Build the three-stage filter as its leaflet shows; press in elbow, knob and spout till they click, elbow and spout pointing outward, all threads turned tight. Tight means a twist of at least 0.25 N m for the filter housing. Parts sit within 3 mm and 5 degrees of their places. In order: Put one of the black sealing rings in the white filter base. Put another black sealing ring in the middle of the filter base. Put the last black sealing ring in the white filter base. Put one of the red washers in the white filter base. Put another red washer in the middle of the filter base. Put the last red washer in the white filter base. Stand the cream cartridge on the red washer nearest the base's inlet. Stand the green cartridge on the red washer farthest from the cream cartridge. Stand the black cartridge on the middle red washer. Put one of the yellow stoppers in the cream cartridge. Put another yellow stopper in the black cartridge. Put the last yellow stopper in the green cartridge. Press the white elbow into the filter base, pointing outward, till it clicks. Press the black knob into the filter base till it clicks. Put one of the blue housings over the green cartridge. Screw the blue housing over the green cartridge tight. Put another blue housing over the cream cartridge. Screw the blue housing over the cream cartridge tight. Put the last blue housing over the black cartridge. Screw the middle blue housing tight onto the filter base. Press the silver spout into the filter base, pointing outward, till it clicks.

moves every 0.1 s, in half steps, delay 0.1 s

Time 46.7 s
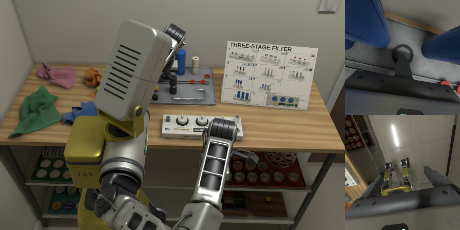C544 R534693380500600500497500400110e510651313 L502767605500593537600499501000e509665534

L499502486486500501500e497502502
L500502497e491500504
L500494503e492496503
L501484504e493488500
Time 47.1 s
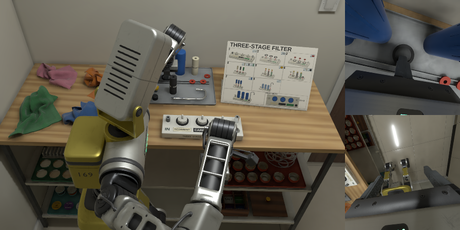C544 R534693380500600500497500400110e510651313 L502767603500595531600500501000e508665534

L502474503
L500468500
L500468500
L501474502
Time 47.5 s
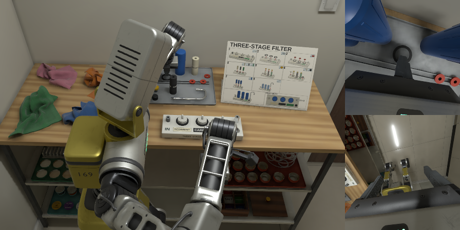C544 R534693380500600500497500400110e510651313 L502761604500595531600500501000e508661533

L502484503
hold
hold
hold
